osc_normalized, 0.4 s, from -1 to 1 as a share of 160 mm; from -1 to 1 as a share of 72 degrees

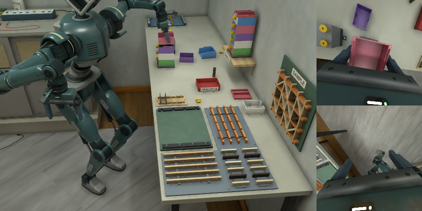R 343 -488 246, 0 0 -100, -90 -43 -1, 110. L 265 483 192, 23 13 -96, 53 -85 1, 91. Base. Camera 1127 -1093 960, -42 69 -59, 86 51 -1

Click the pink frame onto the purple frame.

[0.000, 0.000, 0.000, 0.000, 0.000, 0.000, -1.00, 0.006, -0.020, -0.046, 0.001, 0.016, 0.000, -0.48, 0.000, 0.000, 0.000]
